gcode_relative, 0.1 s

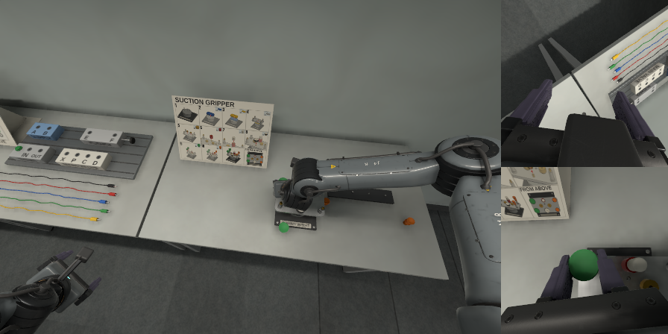R 504 -203 157, 55 -10 -83, -18 -98 0, 38. L 348 423 243, 41 24 -88, 73 49 47, 94. Base. Camera 224 -15 850, 47 -11 -87, -22 -98 0

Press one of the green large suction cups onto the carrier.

T1 G91 G1 X0.0 Y0.0 Z-3.0 A0.0 B0.0 C0.0 S28.5
